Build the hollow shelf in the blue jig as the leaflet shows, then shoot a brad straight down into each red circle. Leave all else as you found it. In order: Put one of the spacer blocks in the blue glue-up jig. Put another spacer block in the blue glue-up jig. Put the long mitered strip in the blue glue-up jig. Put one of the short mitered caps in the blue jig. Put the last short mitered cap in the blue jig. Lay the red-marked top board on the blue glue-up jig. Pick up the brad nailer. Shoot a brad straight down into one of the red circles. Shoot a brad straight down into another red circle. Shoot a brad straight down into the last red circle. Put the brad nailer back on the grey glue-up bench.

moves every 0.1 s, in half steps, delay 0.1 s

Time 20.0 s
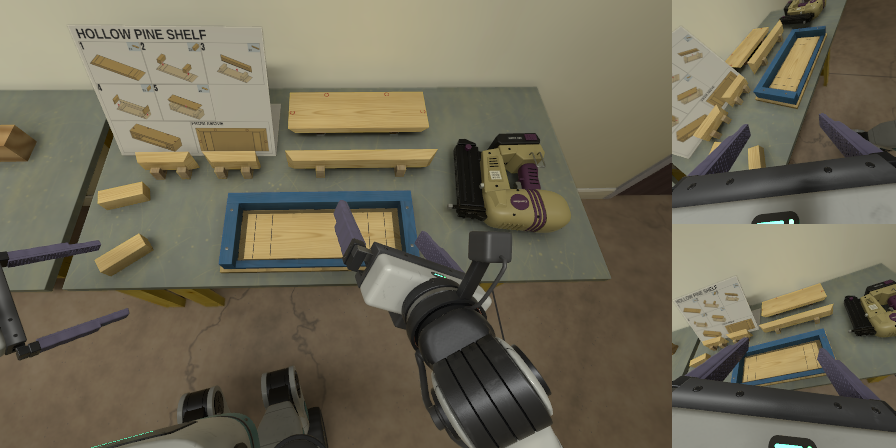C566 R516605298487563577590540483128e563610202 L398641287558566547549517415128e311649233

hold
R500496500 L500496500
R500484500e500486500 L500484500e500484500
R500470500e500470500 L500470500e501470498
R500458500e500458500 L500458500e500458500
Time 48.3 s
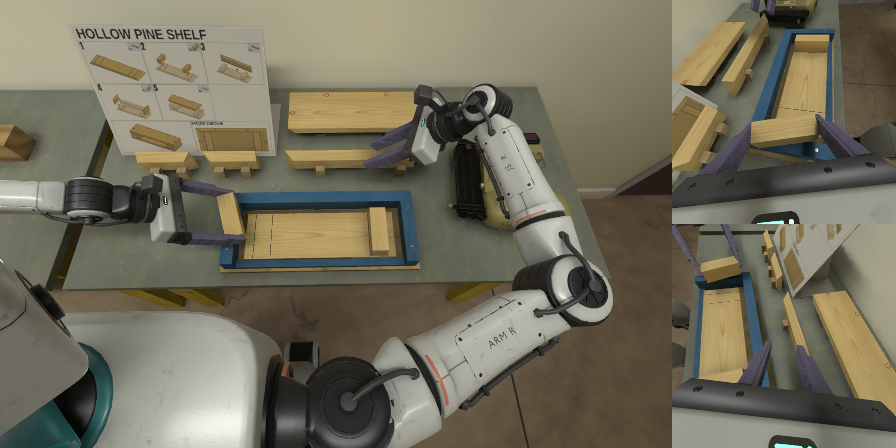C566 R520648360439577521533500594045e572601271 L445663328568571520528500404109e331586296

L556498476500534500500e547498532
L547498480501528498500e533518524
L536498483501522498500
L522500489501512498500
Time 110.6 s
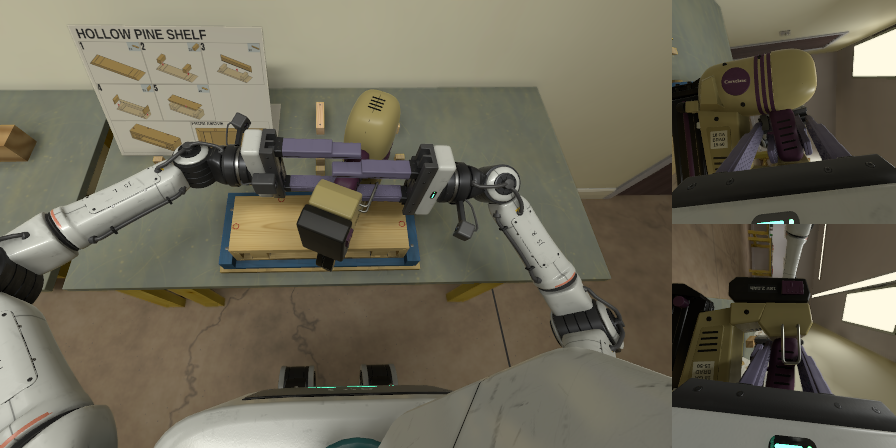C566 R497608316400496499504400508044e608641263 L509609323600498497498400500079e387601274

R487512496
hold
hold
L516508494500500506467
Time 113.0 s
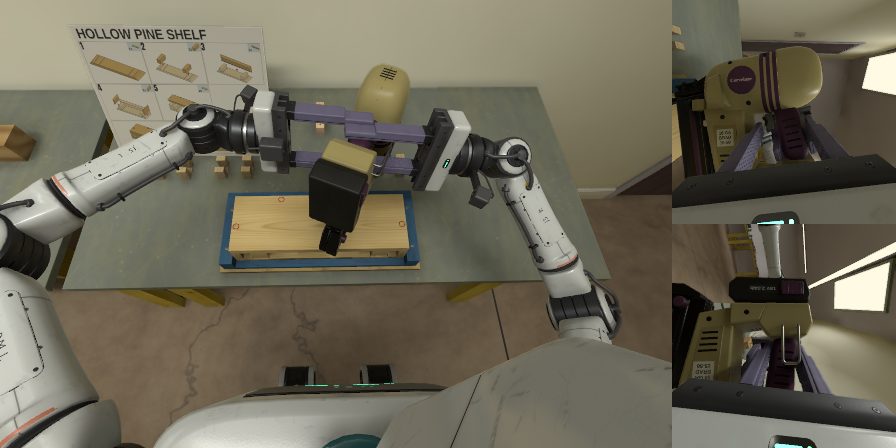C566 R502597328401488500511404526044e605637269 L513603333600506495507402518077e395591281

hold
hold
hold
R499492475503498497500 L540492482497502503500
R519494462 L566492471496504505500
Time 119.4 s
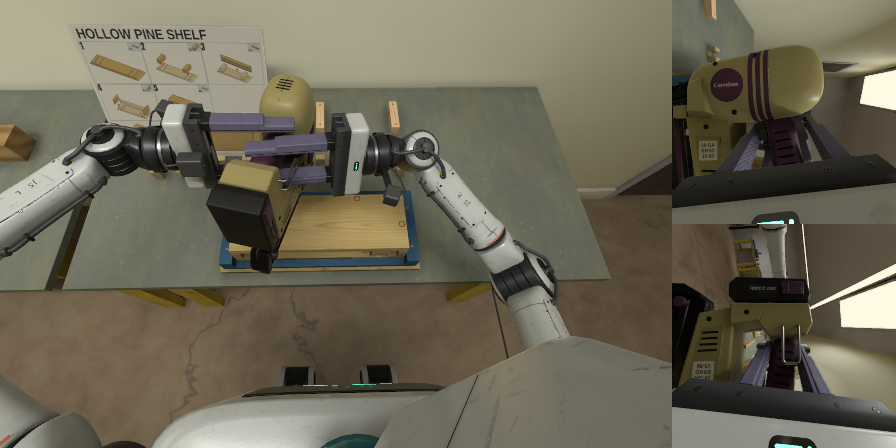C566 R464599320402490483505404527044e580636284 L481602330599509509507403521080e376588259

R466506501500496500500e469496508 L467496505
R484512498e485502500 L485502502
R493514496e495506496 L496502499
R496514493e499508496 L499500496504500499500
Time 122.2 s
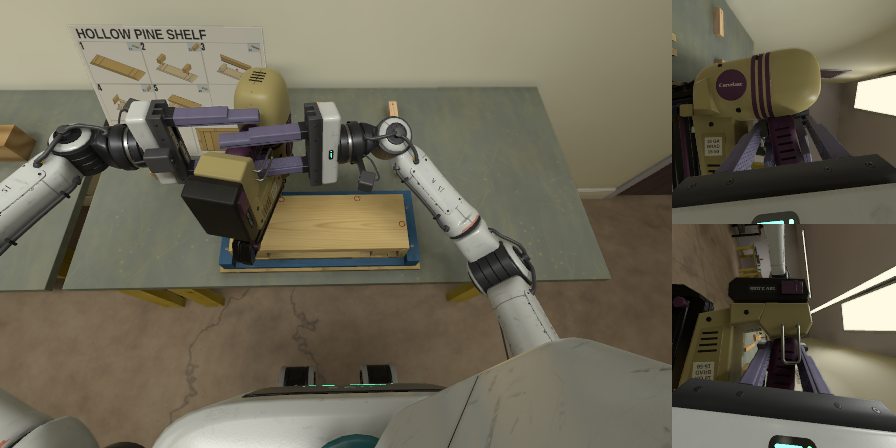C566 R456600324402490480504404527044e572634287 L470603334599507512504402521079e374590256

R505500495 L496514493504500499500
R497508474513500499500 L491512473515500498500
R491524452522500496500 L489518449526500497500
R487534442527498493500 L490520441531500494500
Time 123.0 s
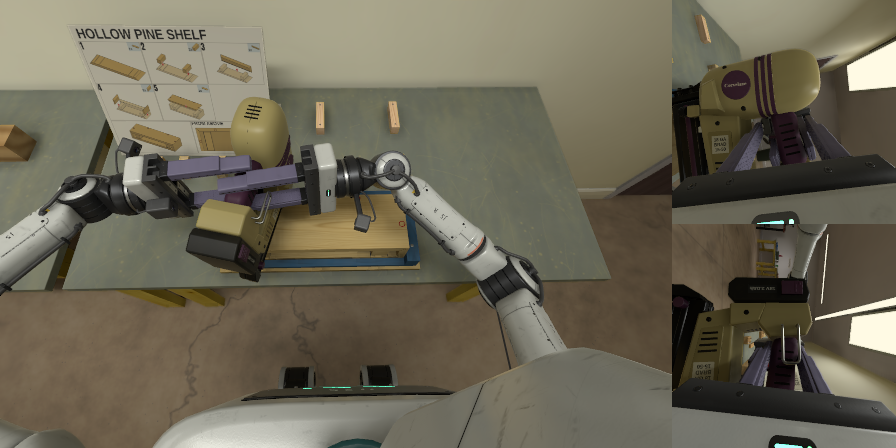C566 R455609310402499481500400506044e577639282 L467610321599498514499400496078e369596245

L500504500500502500500
R501508511
hold
hold
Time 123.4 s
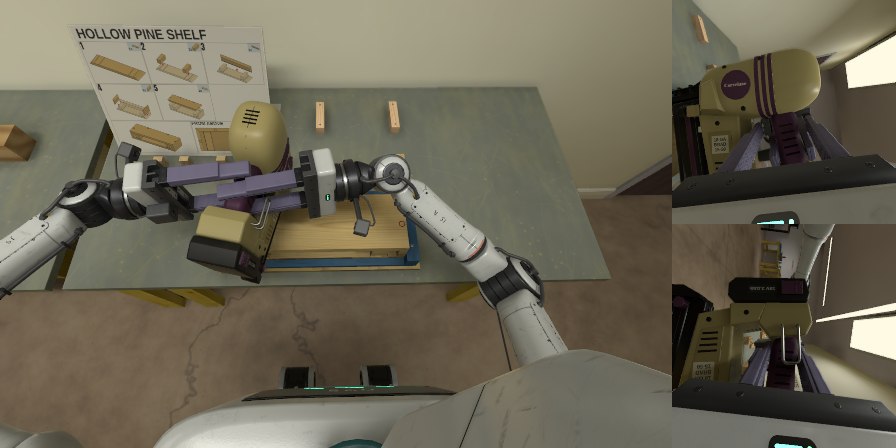C566 R455610309402500480499400505044e577639282 L467611320599498513499400494078e369596244

hold
L501500502
L503502505
hold
L501500504
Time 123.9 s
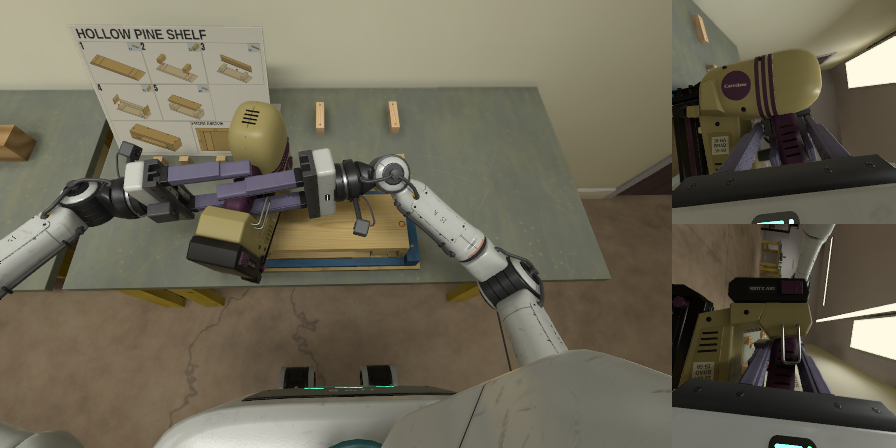C566 R455610309402500480499400504044e577639282 L467611320599498513499400494078e369596245

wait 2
R503510511
R503512511
hold
R501512513
hold
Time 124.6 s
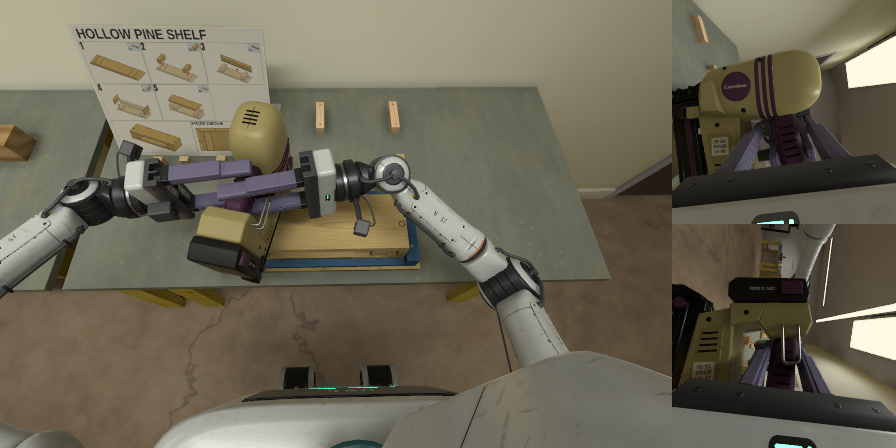C566 R455610309402500480499400504044e577639282 L467611320599498513499400494078e369596245

hold
L499502502500500500468
hold
hold
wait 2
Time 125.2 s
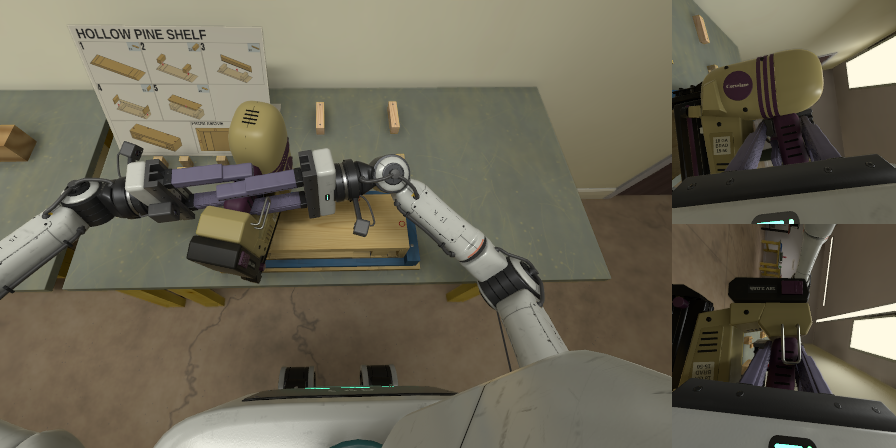C566 R455610309402500480499400504044e577639282 L467612320599498513499400494057e369596245

hold
L501500502502500499522
hold
hold
hold
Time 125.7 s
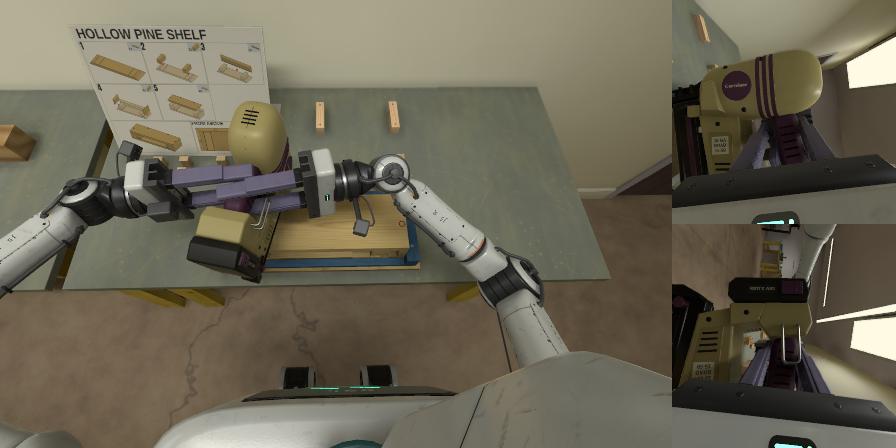C566 R455610309402500480499400504044e577639282 L467611320599499513499400495055e369596245

hold
hold
R504508516491500502500 L500500506498500499500
R509490536480500505500 L505490528485500502500
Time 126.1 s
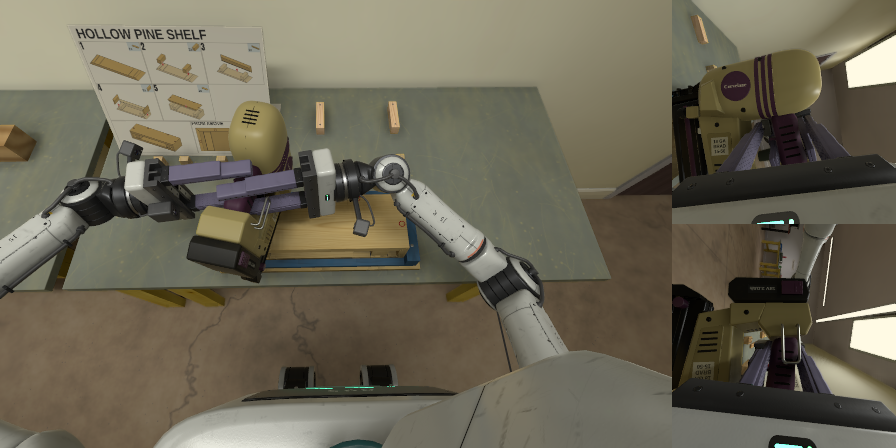C566 R455610309402500480499400504044e577639282 L467611320599498513499400494077e369596245

R513470558469502506500 L511480551471500506500
R516458569464502509500 L513478564467500507500
R515454564471502508500e488492507 L514478560469498508500e525472551
R508456538482504505500e498480516 L509472536480498505500e516472532
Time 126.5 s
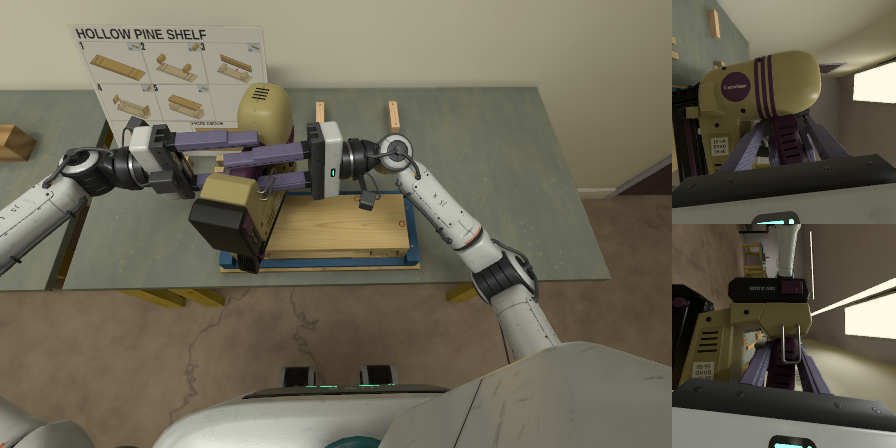C566 R457604321402491480504403524044e574637284 L469607331599505513503401514077e372594253

R503456511 L504468509
R501460496502500501500 L499472496
R500466492 L500478494
R501478496
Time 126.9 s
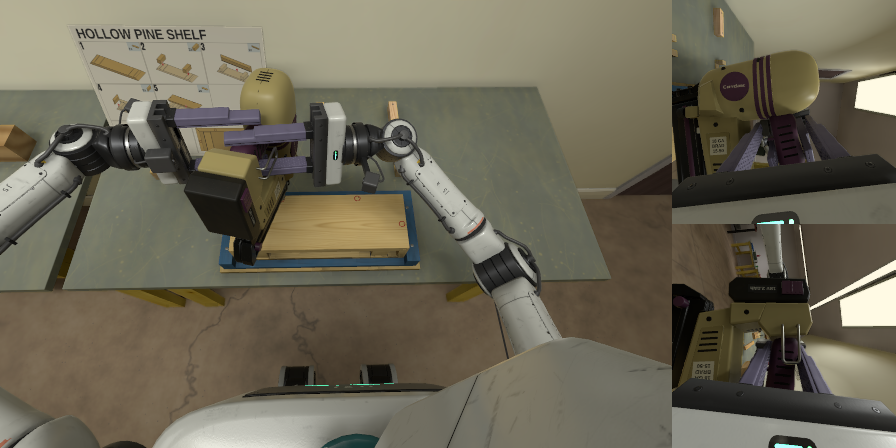C566 R458599324402490482505405529044e574634287 L470603334599507513504402520078e374590257

L501496498
hold
hold
R484486483503498503500 L482500483
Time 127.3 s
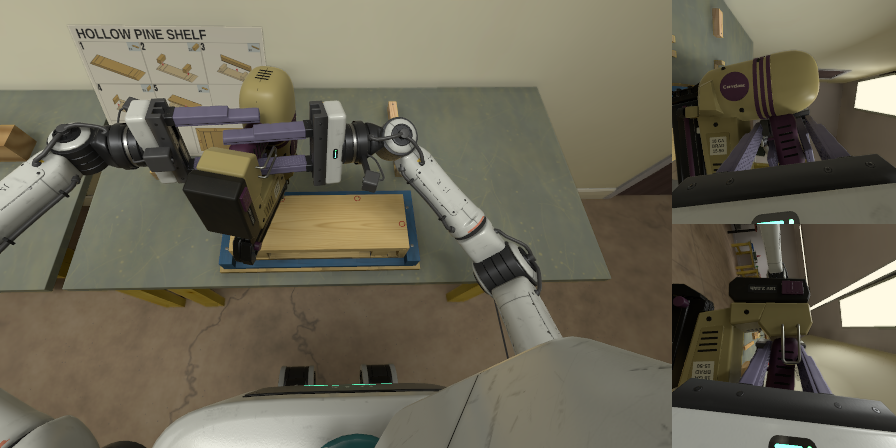C566 R458598324402490482505404529044e574633287 L470602334599507513504402520078e374589256

R464486467503496503500 L461502468501496498500
R442486448501494502500 L441502452501494498500
R431480441501492502500 L430500445500492500500
R433482442503490503500 L432502446499492502500
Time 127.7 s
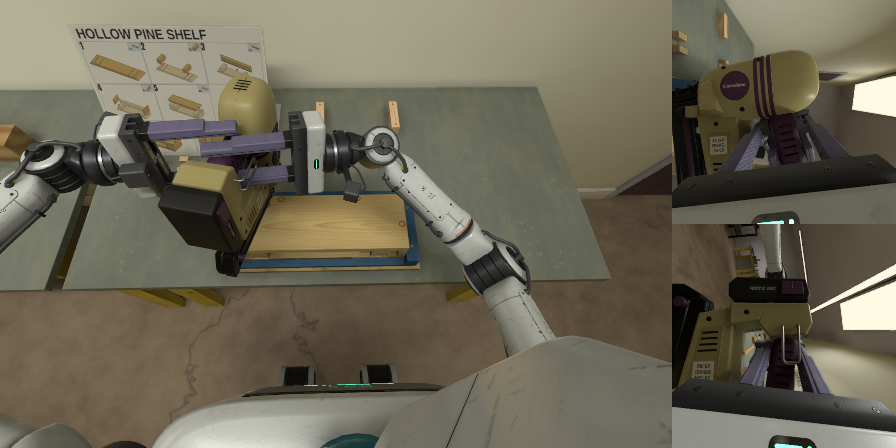C566 R449598317403489479504405529044e570634287 L460602327598506516503402520077e370591248

R440484448505492504500 L439502452501494502500
R455488460504496501500 L453504462502496501500
R470490473504496501500 L466506472500498500500
R485496486 L482510483500498500500
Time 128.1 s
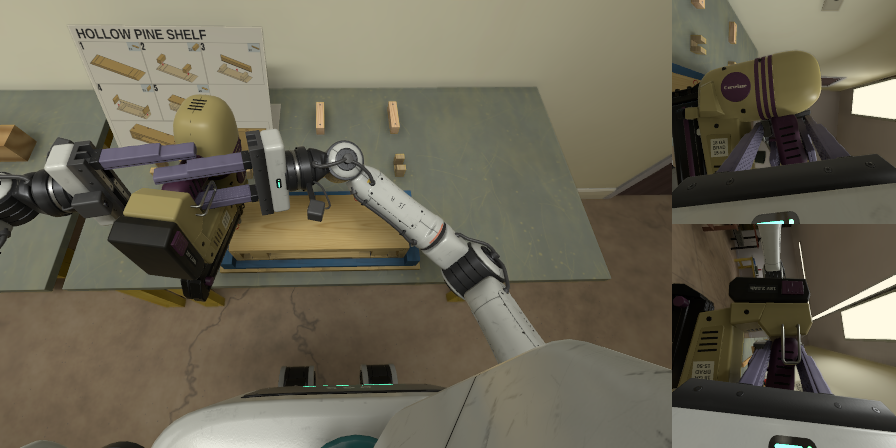C566 R436598307404489473503404529044e560634287 L448603318597506522502402520077e366593232

R494502492 L493514490
R499504496 L499516496
R502500492 L502514492502500501500
R499508475512500501500 L499512473513500499500
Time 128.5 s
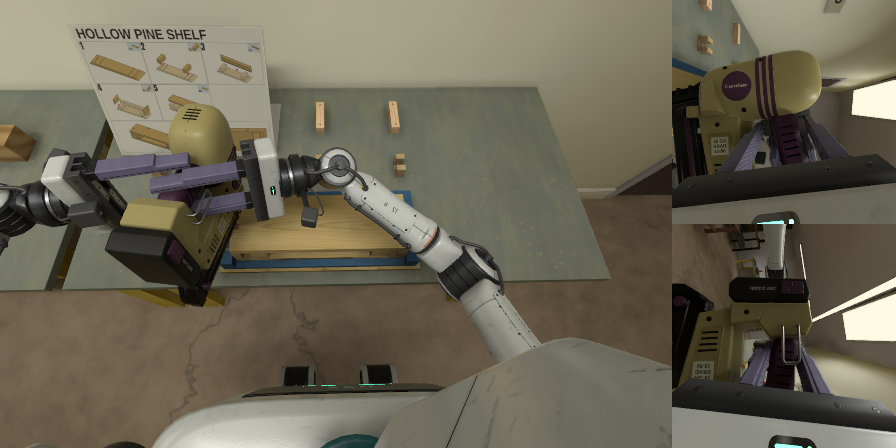C566 R434602306404489473503404529044e558636286 L446606317597506522502402520077e365594228

R495522453521500498500 L495512451526500497500
R493534442528498497500 L494516440530500496500
R493540450526498497500 L495520445530500498500
R496532470515498498500 L496516462521502498500
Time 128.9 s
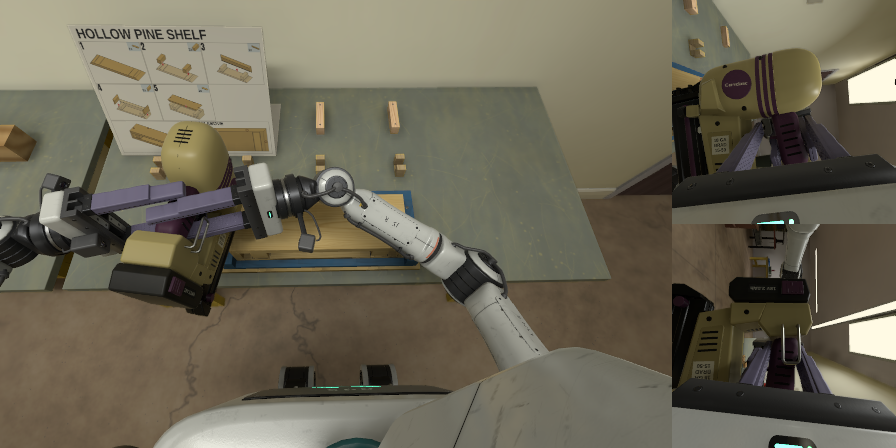C566 R433606297404495472501401515044e561637285 L445609308597501523500400505077e365595220

R499520489506500500500 L497508481511502499500
R501512504500500500500 L500504494
hold
R501508511 L501500502500500500500
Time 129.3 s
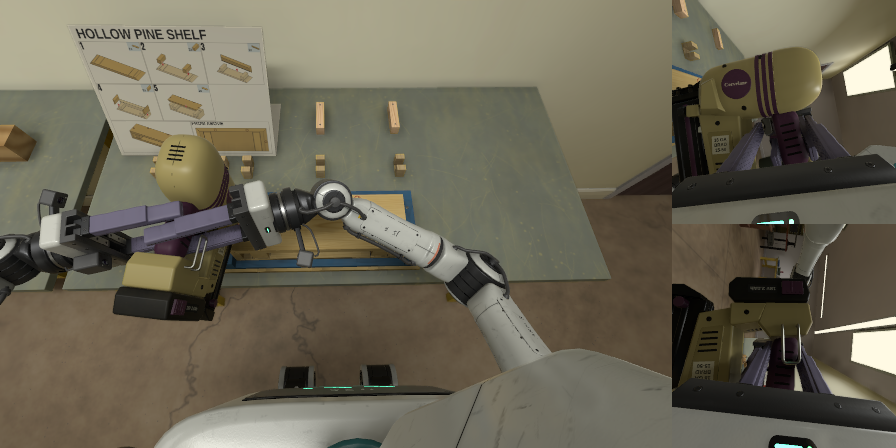C566 R432610291404499471499400505044e562638285 L444611302597498523499400494077e365595216

hold
hold
L500500500500500500468
hold
hold
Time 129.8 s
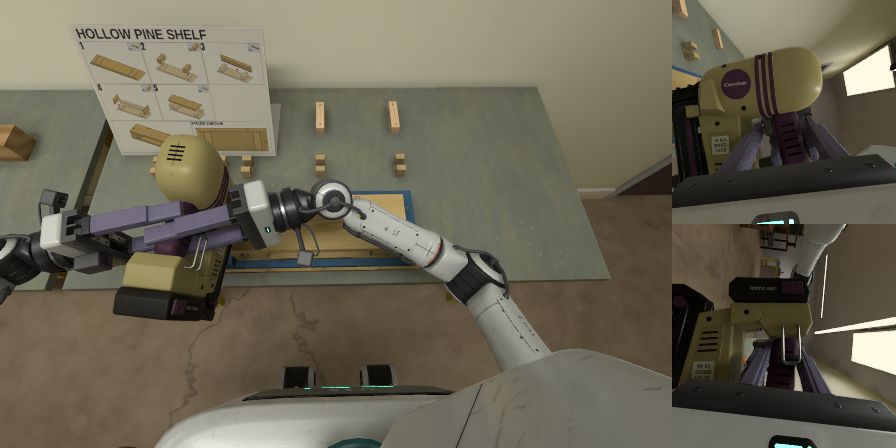C566 R432610291404499471499400505044e562638285 L444611303597498523499400494077e365595216

hold
hold
hold
L501502504501500498522
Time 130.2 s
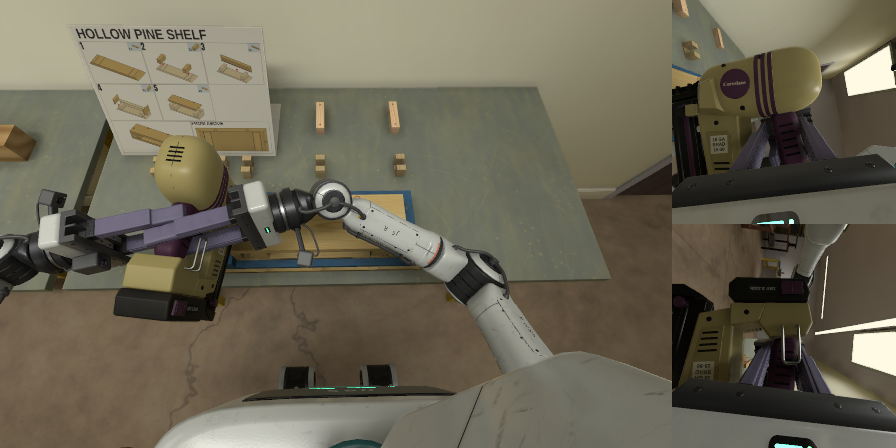C566 R432610291405500470499400504044e562638285 L444611302597498523500400494056e365595215

hold
hold
L499498502
hold
hold
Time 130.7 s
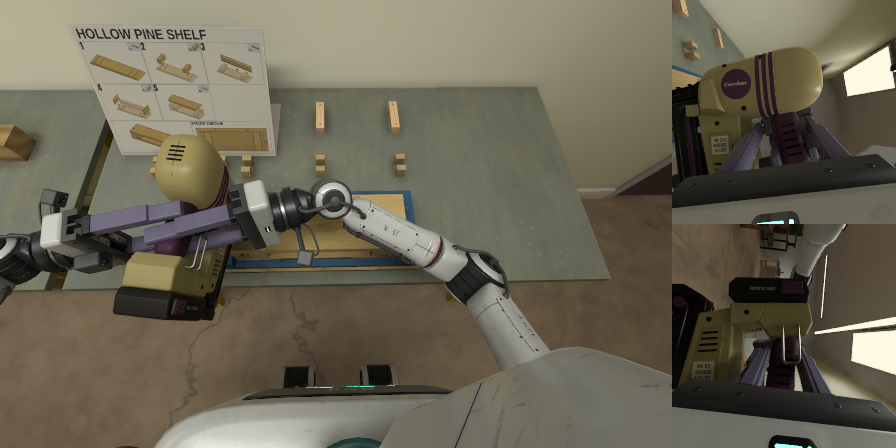C566 R432610291404499470499400505044e562638285 L444611303597498523499400494078e365595216

R502504515493500502500 L500498506498500501500
R505488533484500504500 L505490528487500503500
R510470555472500505500 L506480552472500503500
R512456570467502507500 L507478564466500503500
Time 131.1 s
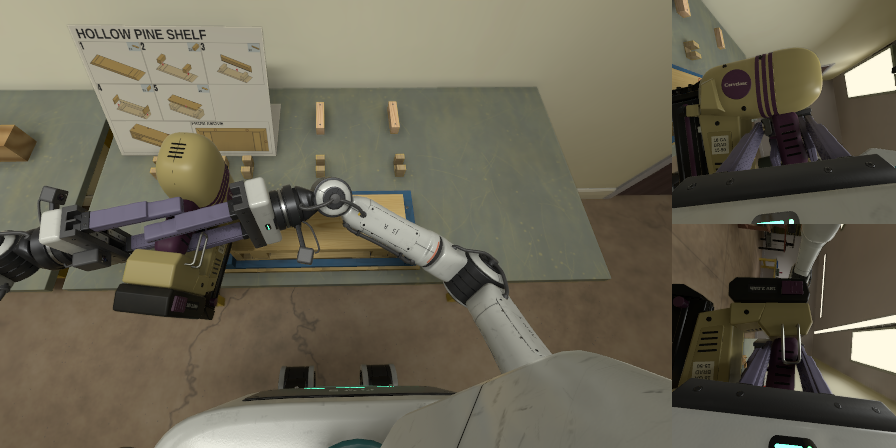C566 R433609292405499470500400506044e561638285 L444611304597499523500400496078e365595218

R511454565471502506500 L508478560468500503500
R506456539484502504500 L506472537481500503500
R503456513 L503468511
R502456494503502503500 L501474496
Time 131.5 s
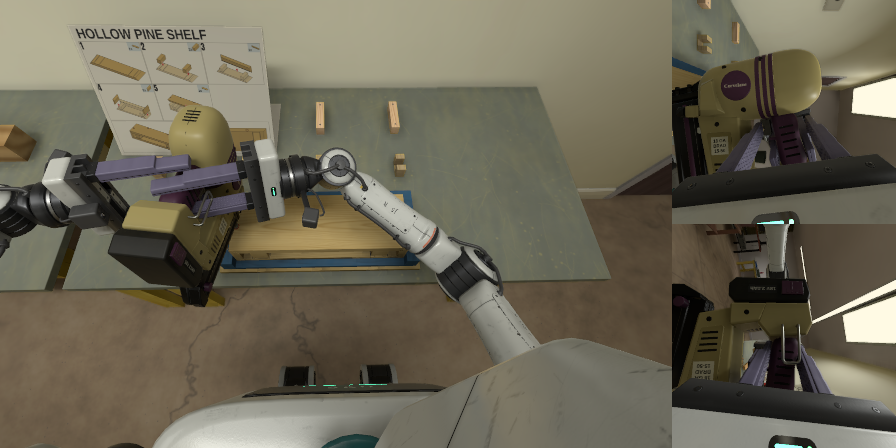C566 R435602306405489472503404529044e558636286 L446606317597507521502402520078e365594229

R502464492 L502484494
R501474496 L501492496
hold
hold
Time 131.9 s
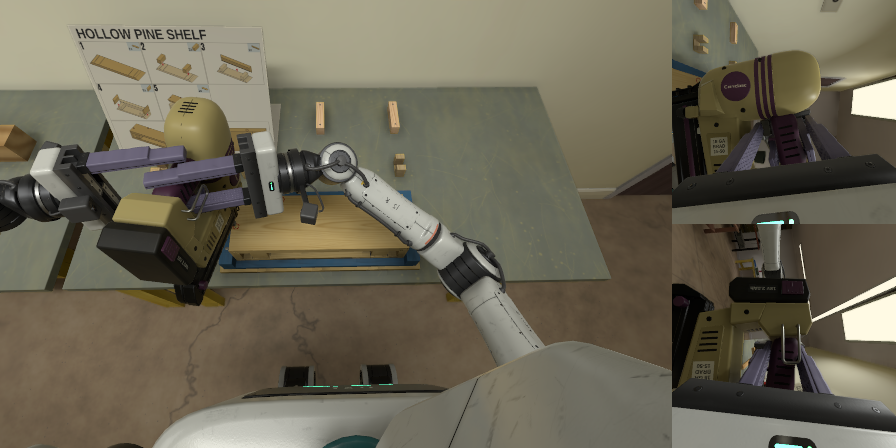C566 R434598306404489473503404529044e558634287 L446602317597507522502402520078e365593228

hold
hold
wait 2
R505480497 L504498495
R507478498 L504498493
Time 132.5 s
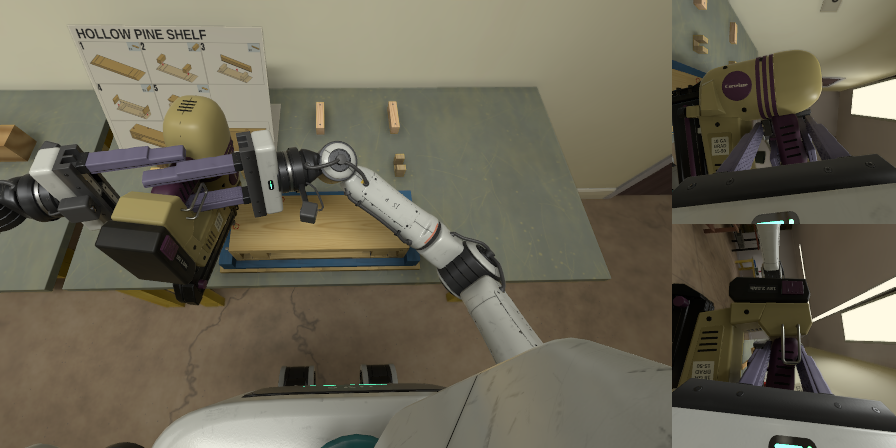C566 R434597306405489473503404529044e558634287 L446602317597507522502402520078e365593228

hold
L501498496
hold
L501498496500500500503
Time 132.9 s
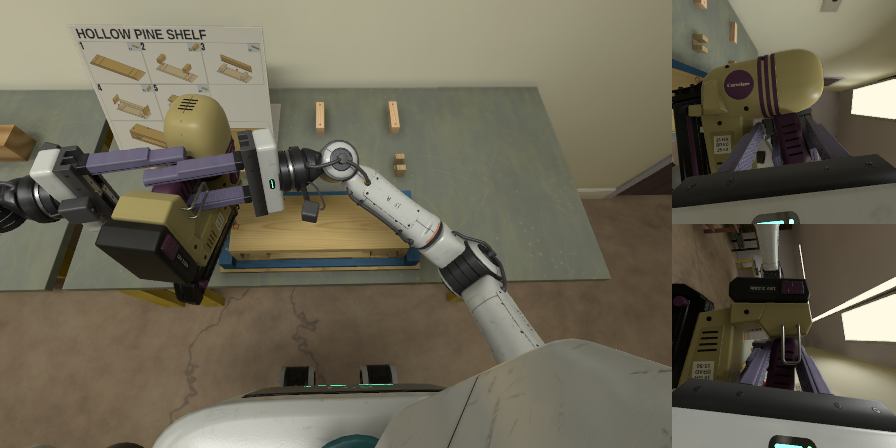C566 R435596306404489473503404529044e558633288 L446602316597507522502402520078e365593228

R519482497501502502500 L490498493
R546478498503506503500 L466496488
R576476505501510502500e578504497 L448494485
R598476513499514502500e596504490 L438492483
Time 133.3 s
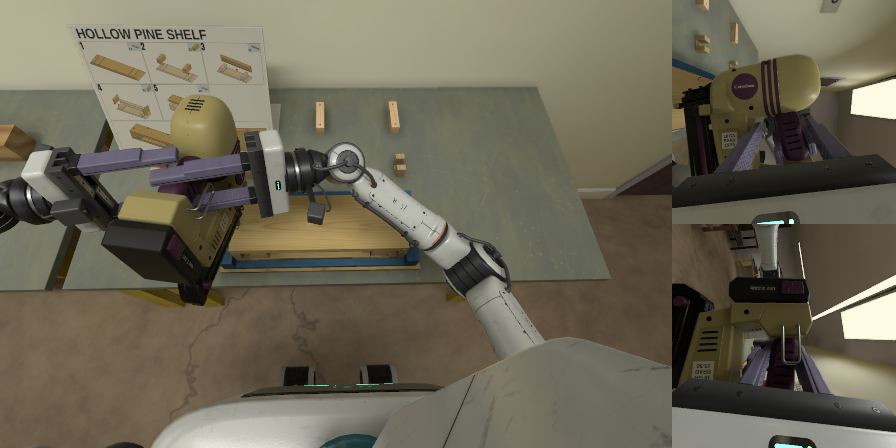C566 R439596306404489475504404529044e563634287 L442602316597506522502402520081e365594226

R606478521498516501500e600506478 L442492484
R606478528497518503500e595504471 L456494486
R606478530495518505500e591502465 L477498492
R605480532493518502500 L493498496
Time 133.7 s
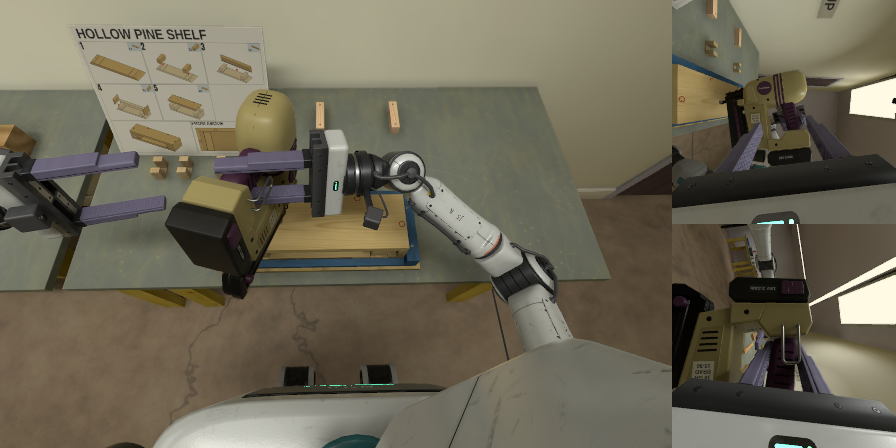C566 R458595310402489486506405532044e585635283 L431601313597507522502402520081e365594222

R605480532493518502500
R607480534495520505500 L501498496
R607484532495520505500
R607484532493520502500
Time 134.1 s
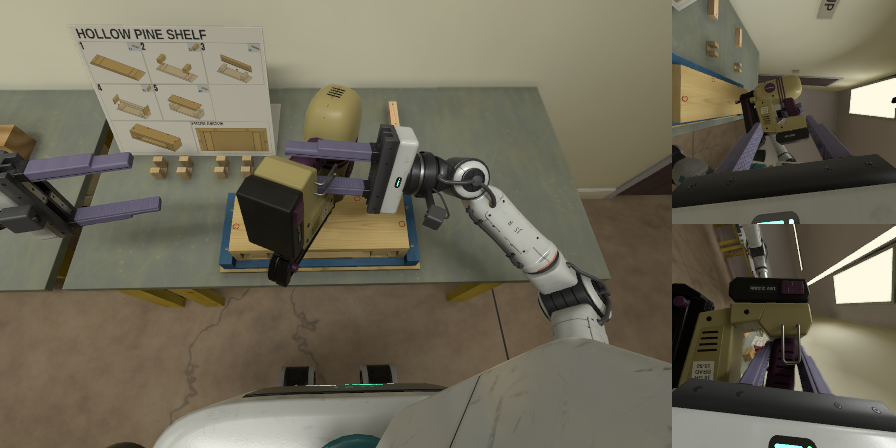C566 R484594317401488503512408538044e603635273 L429601313597507522502402520081e365594222

R606484530493520502500
R608484530495518505500
R608488530495518505500e552486440
R608488530495520505500
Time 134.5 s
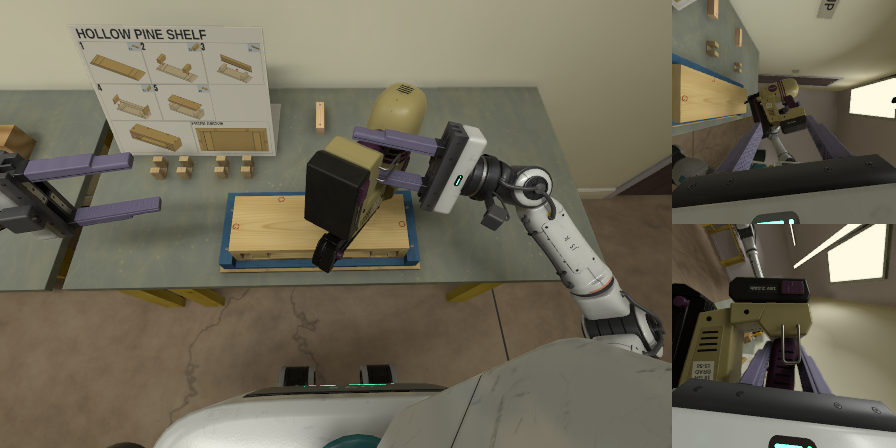C566 R507595324402488518518411542044e617634259 L429601312597507522502402520081e365594222

R608490528495518505500
R609490526495518503500
R608494528493518504500
R608498528495518505500
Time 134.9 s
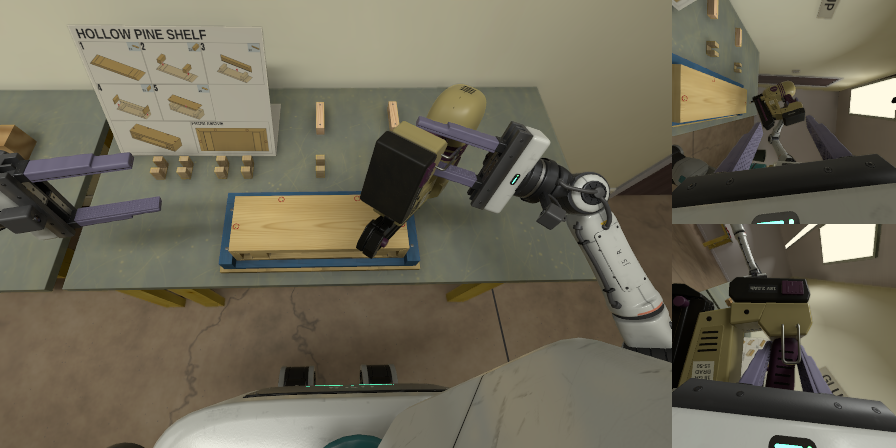C566 R531596330406488531525414544044e626631246 L429601313597507522502402520081e365594222

R606506528493520504500
R606512528493522504500e520486452
R599526526492520506500e512496456
R589542525494520507500
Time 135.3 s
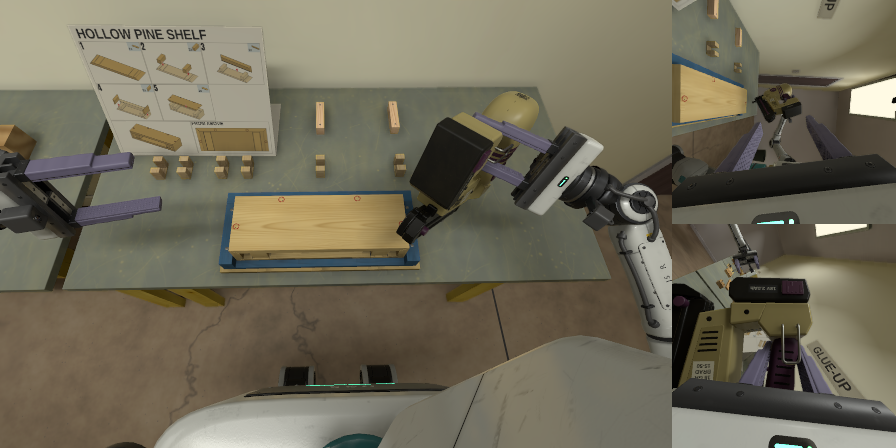C566 R554600336411489545533417545044e631628235 L429601313597507522502402520081e365594222

R569550521494520507500
R551542518494516507500
R530526511495510505500
R515506504497506503500
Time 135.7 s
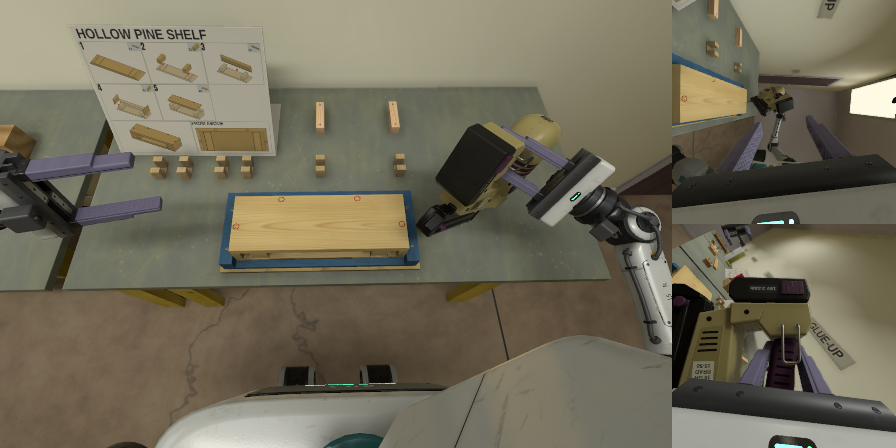C566 R570614341419488557542421544044e629633228 L429601313597507522502402520081e365594222

R504492499
R501482496
hold
hold
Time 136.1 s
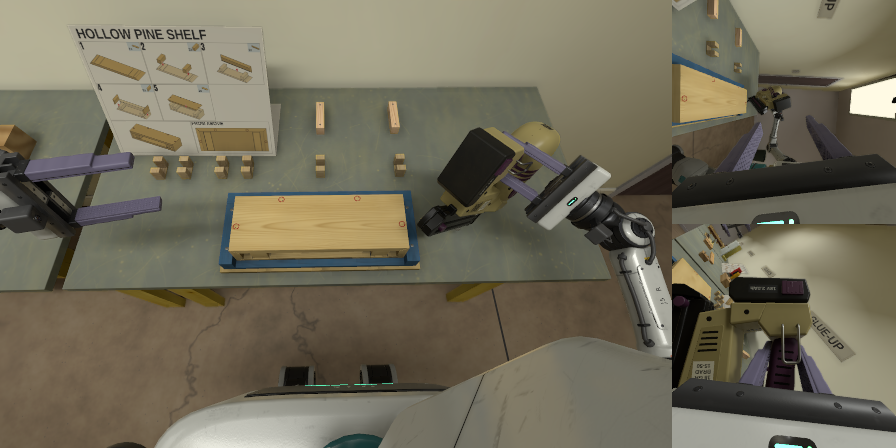C566 R572617342420489559544421544044e629634227 L429601313597507522502402520081e365594222

hold
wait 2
R497478497 L495498496
R495476496
R497478495499500502500
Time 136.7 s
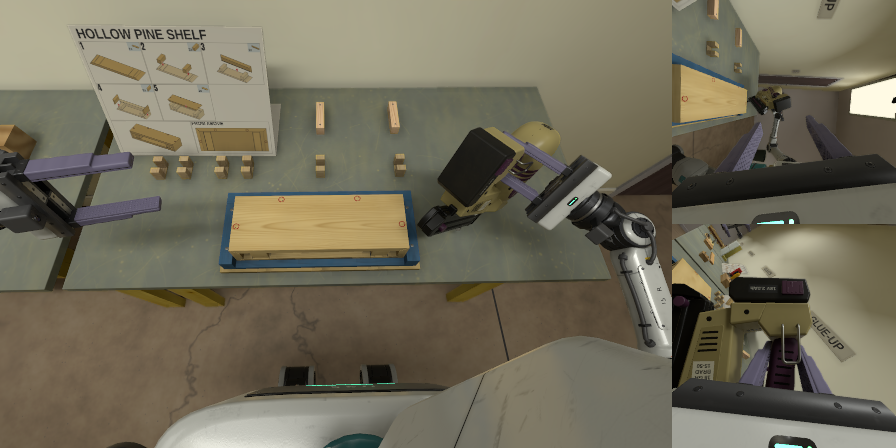C566 R571617342420489559544421544044e629634227 L429601313597507522502402520081e365594222

L497500495
R501482498498500501500
hold
R501488498499504502500 L497498497
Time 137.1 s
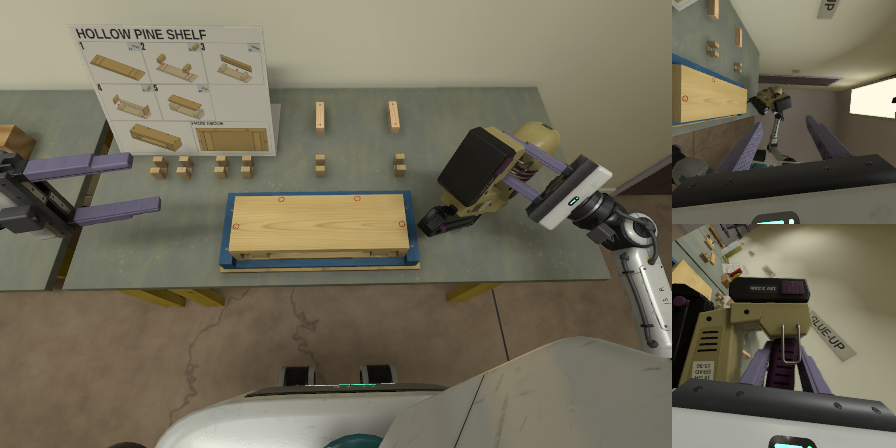C566 R571617342420490559544422545044e629633227 L429601313597507522502402520081e365594222

R506502502499508504500
R509514505496510505500
R510516507496508505500
R510512517491510504500
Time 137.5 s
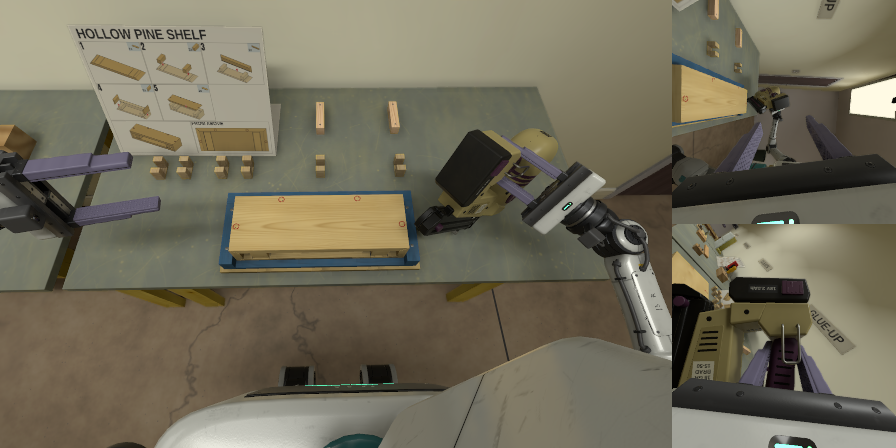C566 R573621343424489564547423543044e628635225 L429601313597507522502402520081e365594222

R509506534481512503500
R511506549475514501500
R515512556470516502500
R523518558468520503500
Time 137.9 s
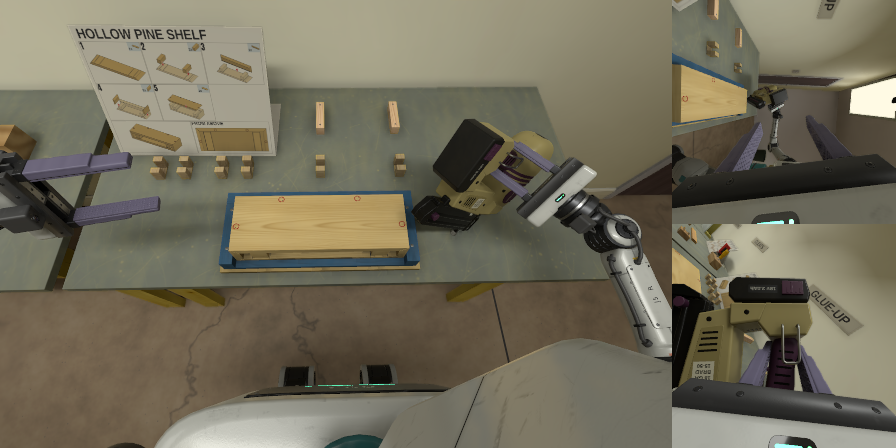C566 R575626352431499572552431550044e630632228 L429600313597507522502402520081e365594222

R526522555468520503500
R529526552468520503500
R531526544470522502500
R532524536473524499500
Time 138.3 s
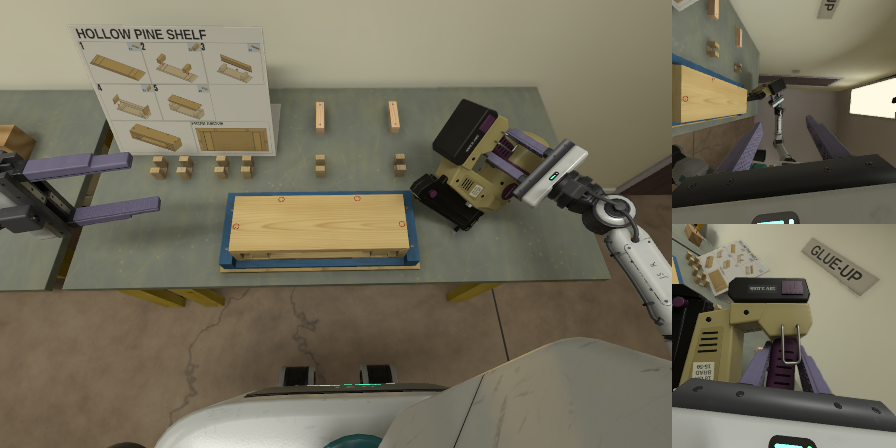C566 R580634365442517580561444556044e634621236 L429601313597507522502402520081e365594222

R527520528476524495500
R525518523479522494500
R525516522480520497500
R525516522480520497500
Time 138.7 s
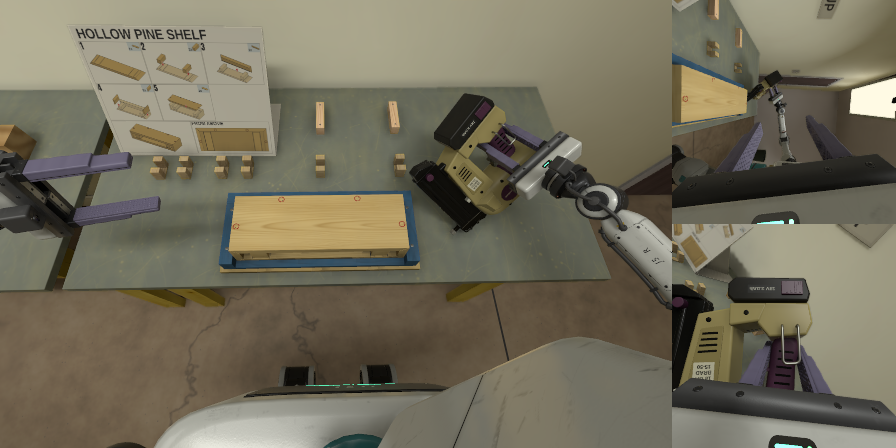C566 R586641372458533584569452554044e636608242 L429601313597507522502402520081e365594222

R530518521478522498500
R536522520478524498500
R541524518477526500500
R544522514479526500500
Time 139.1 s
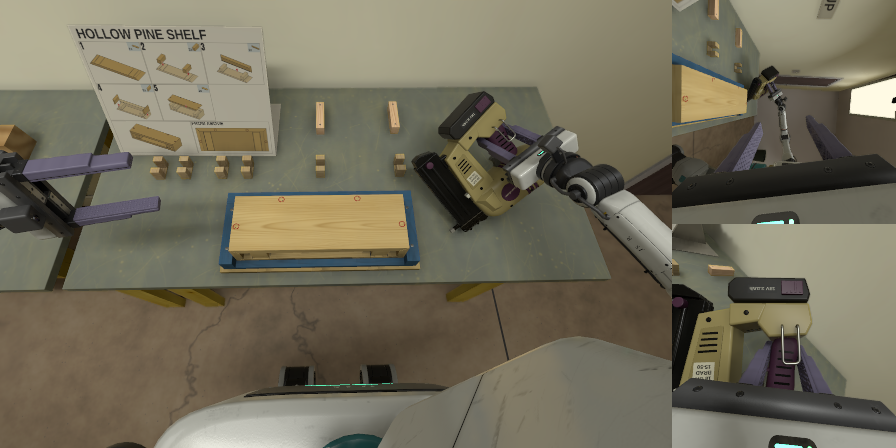C566 R593649377474550583578460549044e634607249 L429601313597507522502402520081e365594222

R547520509480528498500
R551518504482530497500
R551516498484530500500
R552516492484530500500
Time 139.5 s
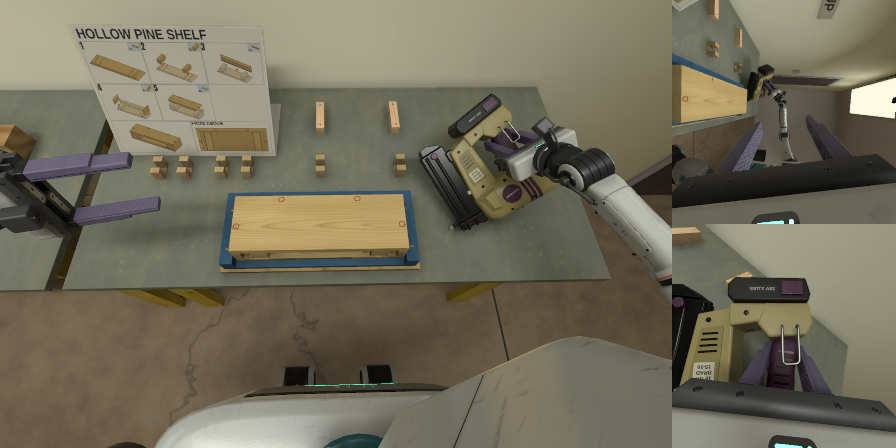C566 R602656379490563577585466539044e631608255 L429601313597507522502402520081e365594222

R555516488483532501500
R554516486482532503500
R550516483484530506500
R547512480485530508500
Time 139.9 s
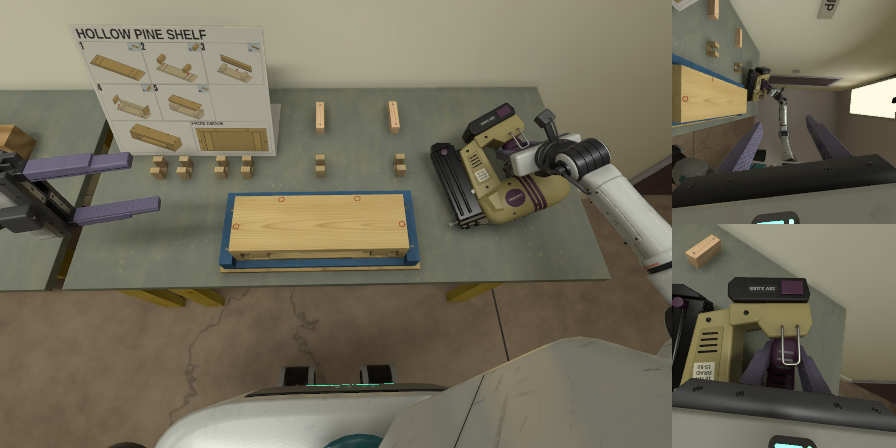C566 R614665376508576564594472521044e628609259 L429601313597507522502402520081e365594222

R544512475485532510500
R542514470487532511500
R538516469486530513500
R534516468486528513500
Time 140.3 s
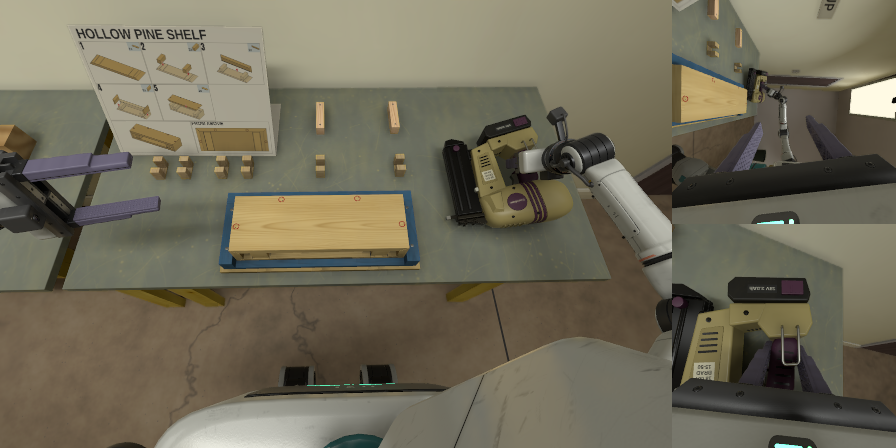C566 R623672371515585551598482501044e627610262 L429601313597507522502402520081e365594222

R525518476488522513500
R516520486489514516500
R510518493491508516500
R507510496495506511500
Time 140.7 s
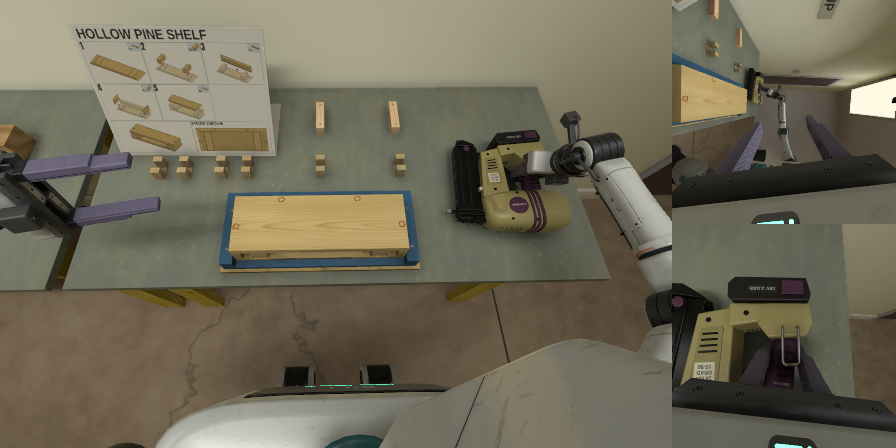C566 R628679367510591539599494488044e625611264 L429600313597507522502402520081e365594222

R502514499500502508526
R498508499
hold
R499506498
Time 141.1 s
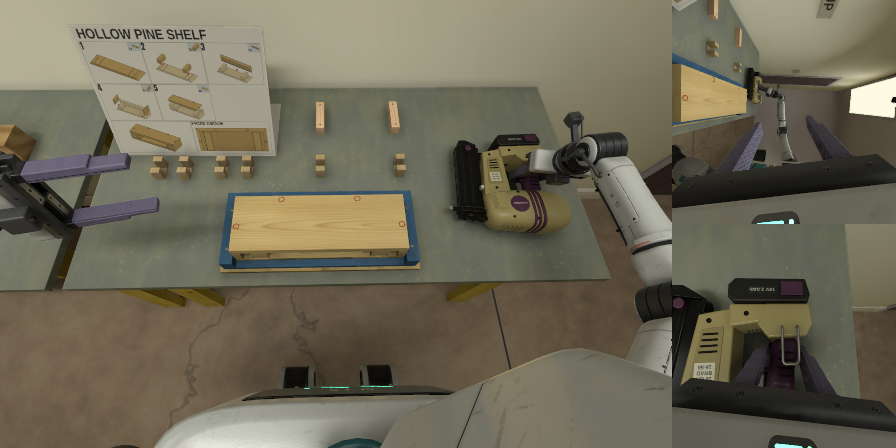C566 R629681367507592538599498486063e623612267 L428600312597507522502402520081e365594222

hold
hold
hold
hold
hold
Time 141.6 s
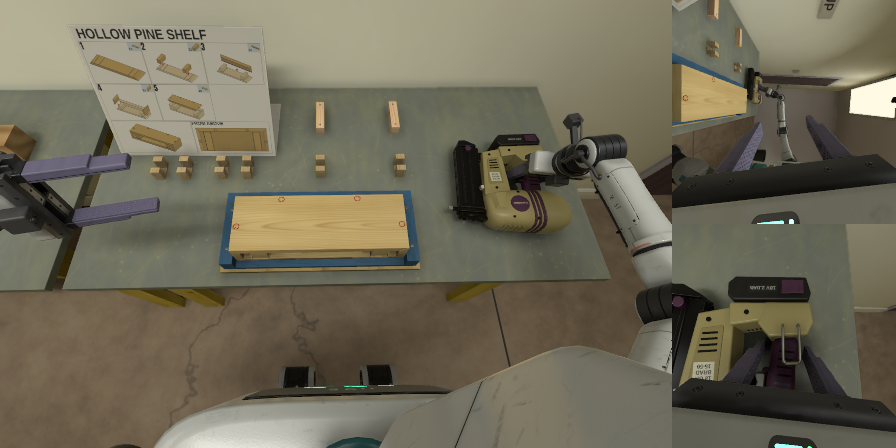C566 R629682366507592538599498486070e623613266 L429600312597507522502402520081e365594222

hold
R500504500
R500508500
R499508502
hold
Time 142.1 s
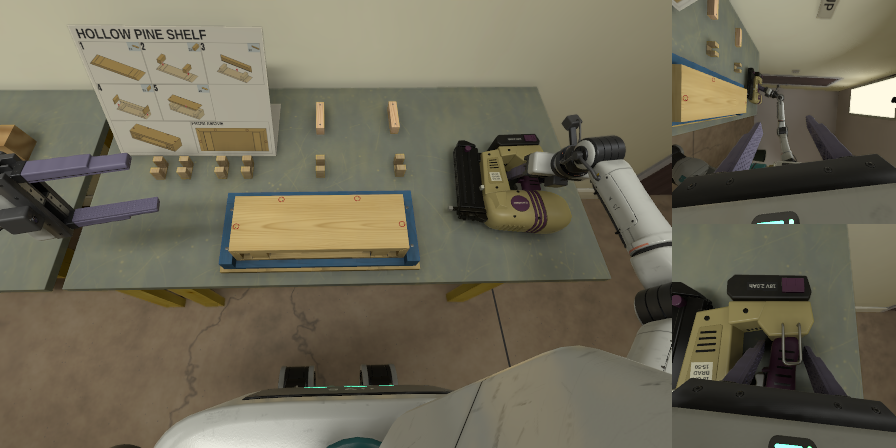C566 R629683366507592538599498486070e623613266 L429600312597507522502402520081e365594222

R500502500
hold
hold
R500480494
R498458485
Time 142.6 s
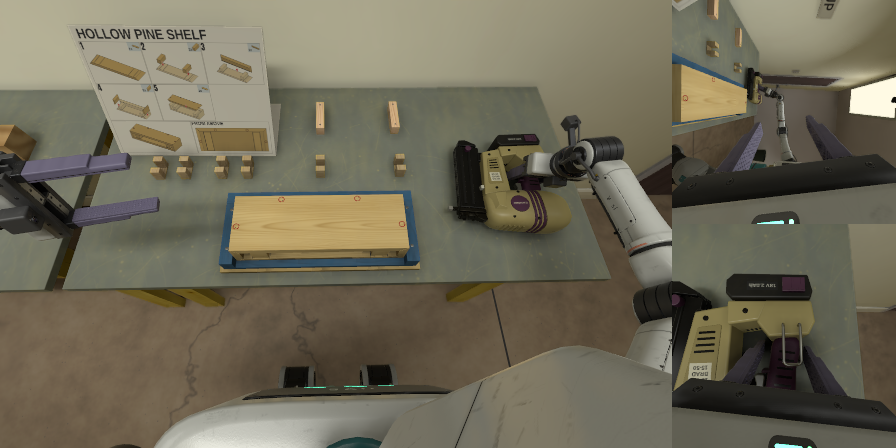C566 R629683366507592538599498487070e623613266 L429600312597507522502402520081e365594222

R498434479
R497422474
R495420474
R495424474
